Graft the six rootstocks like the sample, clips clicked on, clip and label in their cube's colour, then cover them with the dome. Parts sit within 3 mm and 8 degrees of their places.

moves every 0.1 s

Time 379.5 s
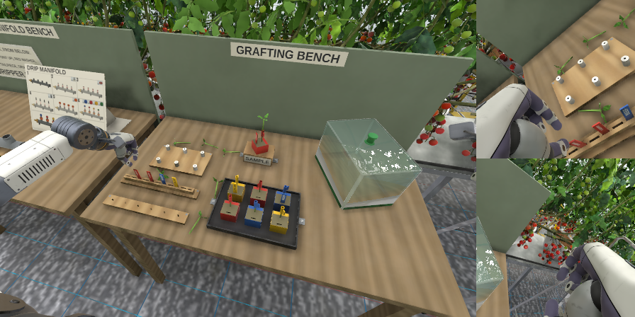C546 R622584325527592529563460567016t517525607i517569608m506543574r490540566l478539560e640568226 L409638381500600500475500403005t515468624i515439626m506456574r490460566l479461560e374586281 E515545

hold
hold
hold
L500503500
L499506501
L499509501
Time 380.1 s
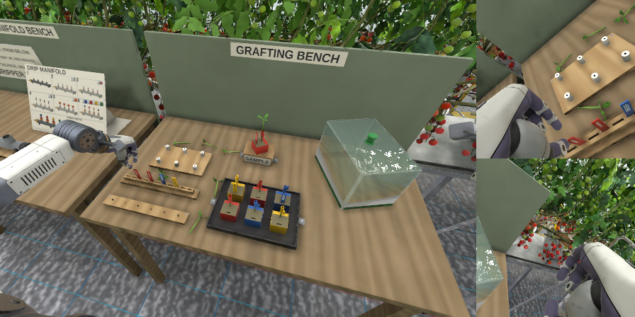C546 R622584325527592529563460567016t517525607i517569608m506543574r490540566l478539560e639568227 L408640381500600500475500403005t515468624i515439626m506456574r490460566l479461560e374587281 E515545

L498509500
L499510500
L499511500
L500511500
L500510500
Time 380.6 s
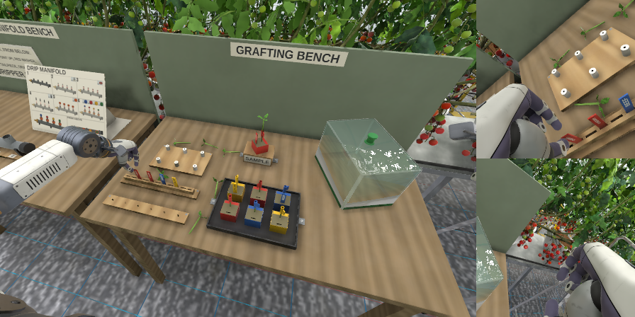C546 R622584325527592529563460567016t517525607i517569608m506543574r490540566l478539560e639568227 L408645381500600500475500403005t515468624i515439626m506456574r490460566l479461560e375589281 E515545

L500509500
L500508500
L500506500
L500504500
hold
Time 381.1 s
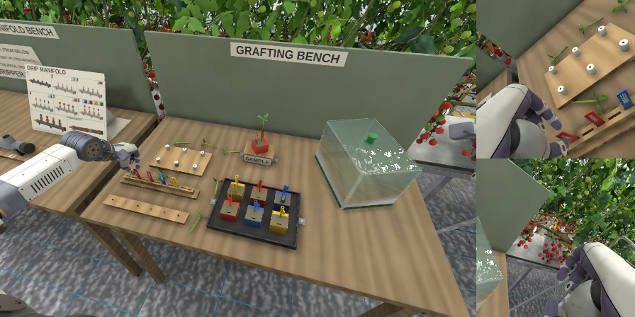C546 R622584325527592529563460567016t517525607i517569608m506543574r490540566l478539560e639568227 L408649381500600500475500403005t515468624i515439626m506456574r490460566l479461560e376591281 E515545

hold
hold
Lt500496500i501505500
hold
Lt500496500i501506500
Lt500496500i500505500
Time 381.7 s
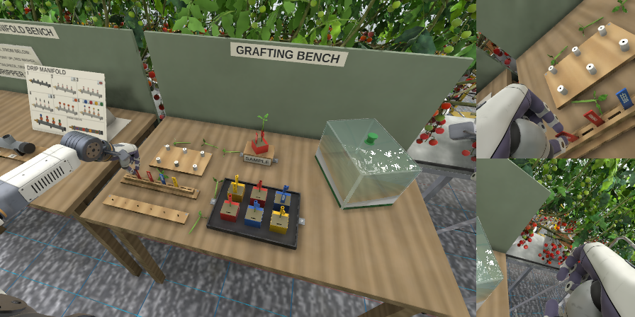C546 R622584325527592529563460567016t517525607i517569608m506543574r490540566l478539560e639568227 L408649381500600500475500403000t515464624i516445626m506456574r490460566l479461560e376591281 E515545

Lt500496500i500505500
Lt500496500
hold
L500498500t500496499i501506498m500500499r500500499l500500499
L500495500t500495498i501508498m500500497r500500497l500500497
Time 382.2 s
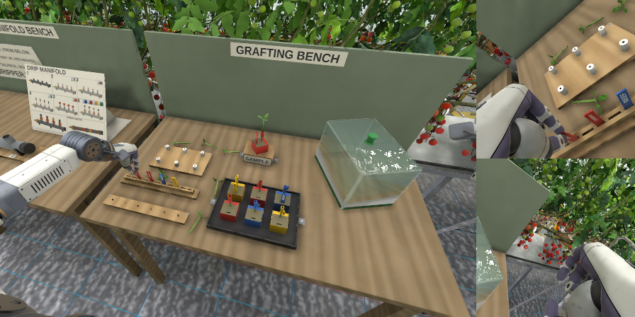C546 R622584325527592529563460567016t517525607i517569608m506543574r490540566l478539560e639568226 L408648381500600500475500403000t515461625i516448626m506456574r490460566l478461559e375590281 E515545

L500490500t500493498l501500497
L500486499t501493498i501508498m500500497r500500497
L500484500i501506498m500500497r500500497l501499498
L500484500m500500497l500499498
L500487500
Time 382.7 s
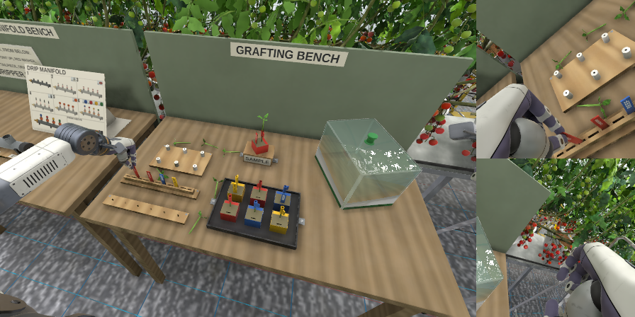C546 R622584325527592529563460567016t517525607i517569608m506543574r490540566l478539560e639568227 L408642381500600500475500403000t515461625i517449626m506456569r490460561l479460555e374588281 E515545

L500490500m500500497r500499498l500499498
hold
L500497500
hold
L500500500
hold
L501497500
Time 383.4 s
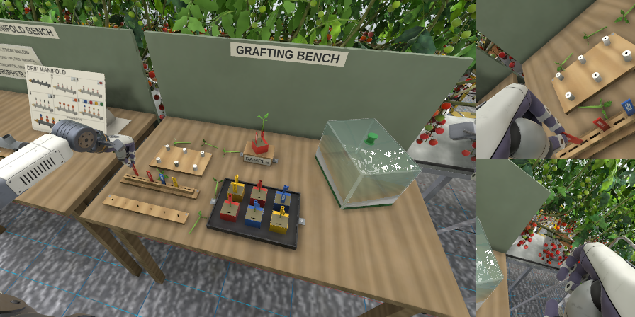C546 R622584325527592529563460567016t517525607i517569608m506543574r490540566l478539560e639568227 L408640381500600500475500403000t515461625i517448626m506456566r490459559l479459553e374586281 E515545

L503490500
L511478498
L524467495500499500500
L538460491
L548460489500499500500
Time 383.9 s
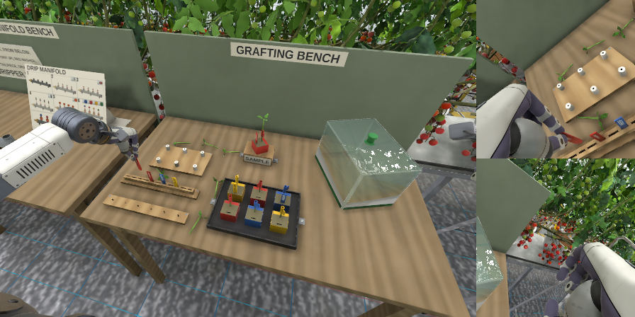C546 R622584325527592529563460567016t517525607i517569608m506543574r490540566l478539560e640568227 L414631380500600500475500403000t515461625i517448626m506456566r490459559l479459553e373584282 E515545

L556464487500498500500
L560470487
L562475486500498500500
L563480486
L565485485500498500500
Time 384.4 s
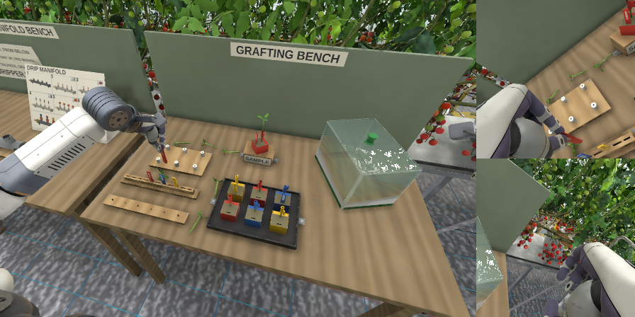C546 R622584325527592529563460567016t517525607i517569608m506543574r490540566l478539560e640568227 L444614373500600501479501402000t515461625i517448626m506456566r490459559l479459553e382591293 E515545

L566490485
L567495485500498500500
L567500485
L567505485500499500500
L566509485500499500500
